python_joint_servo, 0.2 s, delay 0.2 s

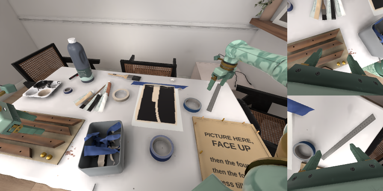R joints 79 79 -71 61 120 -100 16, 447 -660 843, 1 1 -100, -7 -100 -1, 92. L joints 64 33 -34 89 110 -120 7, 594 204 887, 14 -38 -91, -93 -36 0, 80. Torso joints 233. Base. Head -29 44. Camera 185 -40 1271, 63 -35 -69, -48 -88 0
right.servo_j([1.380, 1.377, -1.248, 1.061, 2.093, -1.748, 0.276])
right.gripper.move(0.092)
left.servo_j([1.122, 0.582, -0.592, 1.561, 1.916, -2.101, 0.130])
left.gripper.move(0.080)
torso.move(0.233)
base.move(0.000, 0.000, 0.000)
head.move(-0.498, 0.764)

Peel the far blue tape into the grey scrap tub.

right.servo_j([1.382, 1.377, -1.248, 1.065, 2.092, -1.749, 0.281])
left.servo_j([1.121, 0.582, -0.591, 1.557, 1.916, -2.101, 0.127])
base.move(0.000, 0.000, 0.012)
